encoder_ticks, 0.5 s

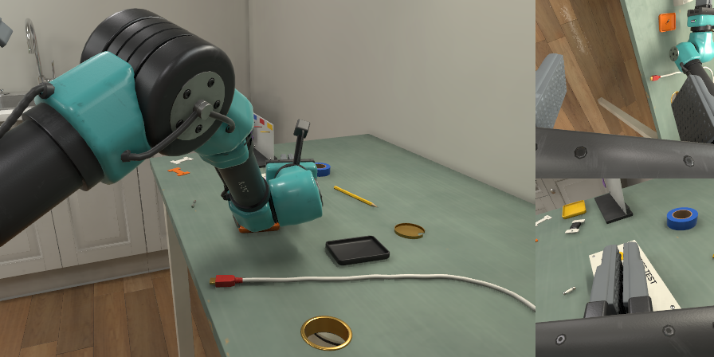R joints -7 60 84 -51 -49 -166, 870 -17 101, 69 72 -1, 72 -69 0, 4. L joints -33 -14 139 -59 39 -72, 407 198 348, 67 -4 -74, 47 -75 47, 94. Camera 203 -594 394, 68 65 -35, 69 -73 -1
1967,2728,3008,1472,1493,155,4,1673,1887,3629,1376,2496,1233,94

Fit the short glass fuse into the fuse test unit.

1972,2741,3003,1471,1478,152,0,1673,1887,3629,1377,2497,1232,94
